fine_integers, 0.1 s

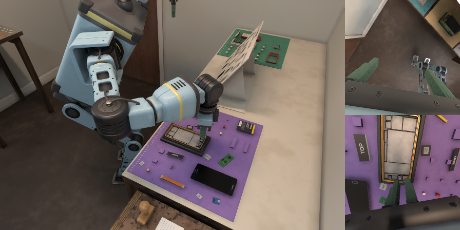R 450 -435 56, 0 0 -100, 15 99 0, 13. L 345 429 208, 0 0 -100, 0 -100 0, 110. Base. Camera 332 -1022 689, 0 74 -68, 100 0 0
45001,-43537,5587,2319,31317,-26,1343,34544,42881,20845,31413,13,9,11000,0,0,0

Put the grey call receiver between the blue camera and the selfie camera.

44193,-44835,5299,6295,30773,-31,1090,34545,42889,20849,31416,13,6,11000,1,-3,3
